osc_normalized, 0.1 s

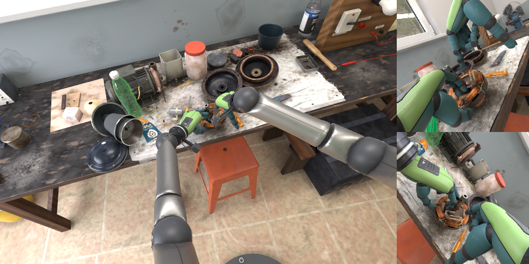R 664 -7 104, 7 -18 -98, 94 34 0, 72, tips 15 -12 123, 15 106 124, 6 44 74, -10 40 66, -22 39 59. L 701 69 36, 28 -51 -81, -65 52 -55, 36, tips 15 -21 124, 24 -72 125, 6 -73 126, -10 -40 66, -21 -39 60. Camera 161 197 779, 56 -10 -82, -25 -97 -5

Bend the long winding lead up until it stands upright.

[0.000, 0.000, 0.000, 0.000, 0.000, 0.000, -0.49, 0.000, 0.000, 0.000, 0.000, 0.000, 0.000, 0.000, 0.000, 0.000, 0.000, 0.000, 0.000, 0.000, 0.000, 0.000, 0.000, 0.000, 0.000, 0.000, 0.000, 0.000, 0.24, 0.000, 0.000, 0.000, 0.000, 0.000, 0.000, 0.000, 0.000, 0.000, 0.000, 0.000, 0.000, 0.000, 0.000, 0.000]
